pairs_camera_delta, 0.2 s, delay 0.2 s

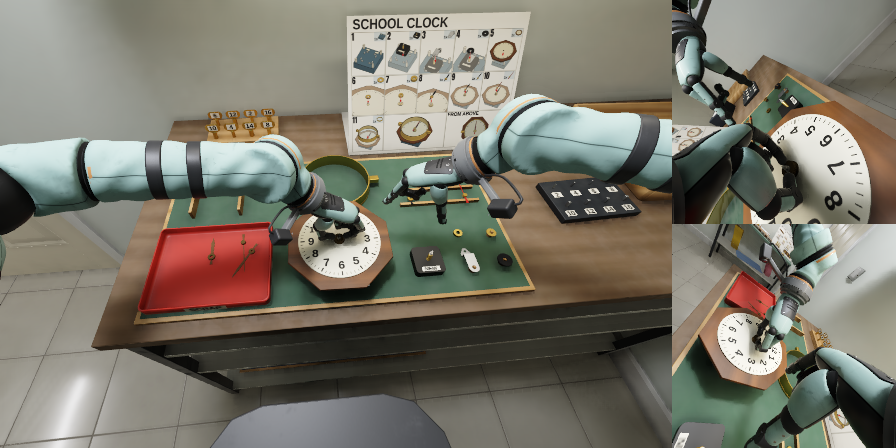R 131 -26 500, -2 58 81, -91 -35 23, 60, tips 13 -11 103, 13 87 105, 5 36 62. L 6 25 541, -2 58 82, -98 14 -13, 6, tips 14 -25 90, 16 -51 91, 6 -37 54. Base. Head -5 46. Camera 522, 1 -58 -81

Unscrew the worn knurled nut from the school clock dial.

R: position x=+0 y=+0 z=+0 grip=-1 thumb thumb_x=+0 thumb_y=+1 thumb_z=+0 index index_x=+0 index_y=+2 index_z=+0 middle middle_x=+1 middle_y=+0 middle_z=+0 | L: position x=-1 y=+1 z=+0 rotation rx=+0.8 ry=-25.7 rz=-37.3 grip=-6 thumb thumb_x=+2 thumb_y=-9 thumb_z=-4 index index_x=+1 index_y=+7 index_z=-3 middle middle_x=+0 middle_y=-1 middle_z=-2 | base forward=+0 left=+0 turn_left=+0.0
